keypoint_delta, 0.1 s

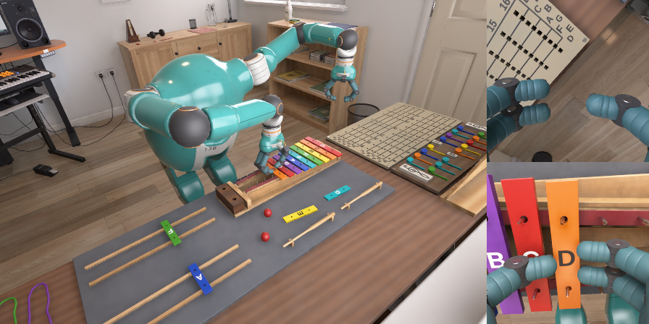R 58 593 800, 1 100 -1, -82 0 -57, 16, tips 0 -18 130, 12 15 131, -12 15 131. L 357 489 1102, 0 100 0, -95 0 31, 28, tips 0 23 129, 12 -22 130, -12 -22 130. Base. Camera 662, -4 57 82, 100 7 0

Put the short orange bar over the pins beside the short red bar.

R500501500488499492512499508t500503499i500498499m500498499 L500500500t500499500i500500500m500500500 B500500500
